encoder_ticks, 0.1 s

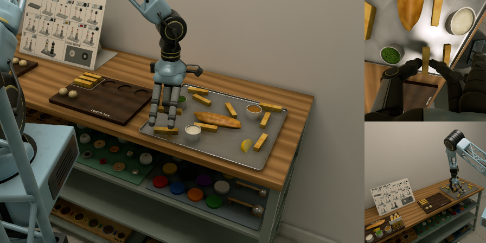R joints -6 51 -43 113 51 41 118, 585 -270 923, -5 1 -100, -99 12 5, 14, tips 0 -19 176, 30 116 165, 0 18 178, -30 116 164. Torso joints 607. Camera -404 -405 1600, 80 8 -60, 10 -99 1
1976,2625,1561,3330,2633,2516,3391,14,0,-19,176,30,116,165,0,18,178,-30,116,164,607

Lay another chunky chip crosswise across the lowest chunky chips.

1910,2603,1557,3322,2590,2529,3400,0,0,-15,175,30,114,166,0,13,177,-30,117,163,607
